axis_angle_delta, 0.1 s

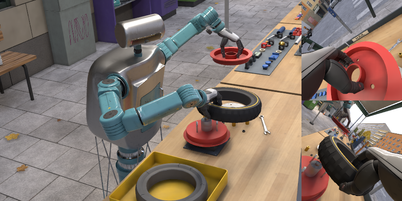R 527 -153 227, 11 40 -91, 23 88 41, 41, tips 17 13 124, 21 69 126, 5 68 127. L 442 323 282, 0 0 -100, -94 -34 0, 50, tips 16 -13 124, 22 -79 126, 4 -79 126. Base. Camera 1063 -1564 1020, -45 78 -44, 88 47 -8

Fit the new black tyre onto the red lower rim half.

right position: -4.6 -1.4 0.5; rotation: 0.46 -0.11 0.88 5.7; gripper: 2.6; thumb: 0.1 3.5 -0.8; index: -0.1 -2.3 -0.8; middle: 0.0 -1.3 -0.6
left position: -0.1 0.0 0.3; rotation: 0.49 -0.87 0.08 0.1; gripper: 3.6; thumb: 0.2 -3.0 -0.7; index: -0.1 1.9 -0.3; middle: 0.1 1.1 -0.3
base: 0.0 0.0 0.0
